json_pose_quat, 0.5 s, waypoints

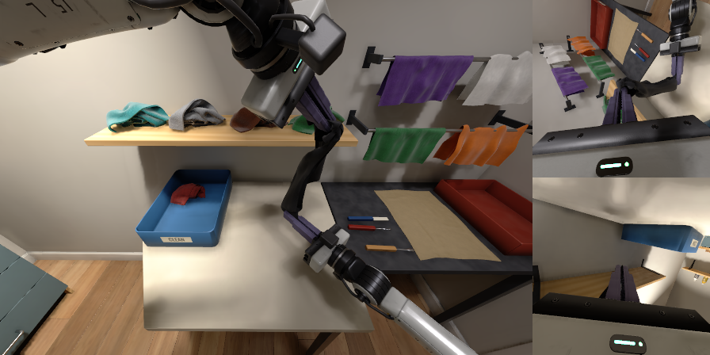R 525 -72 144, 78 63 0, -63 78 -2, 4. L 479 -110 457, 48 -59 -65, -40 50 -76, 5. Base. Head 0 38. Camera 156 0 576, 79 0 -61, 0 -100 0
{"right": {"position": [0.525, -0.072, 0.144], "rotation": [0.669, -0.241, 0.665, 0.230], "gripper": 0.004}, "left": {"position": [0.479, -0.110, 0.457], "rotation": [0.142, -0.301, 0.856, -0.396], "gripper": 0.005}, "base": [0.000, 0.000, 0.000], "head": [-0.002, 0.659]}

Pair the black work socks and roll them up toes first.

{"right": {"position": [0.525, -0.072, 0.143], "rotation": [0.591, -0.072, 0.705, 0.385]}, "left": {"position": [0.480, -0.111, 0.454], "rotation": [0.140, -0.301, 0.854, -0.400], "gripper": 0.002}}
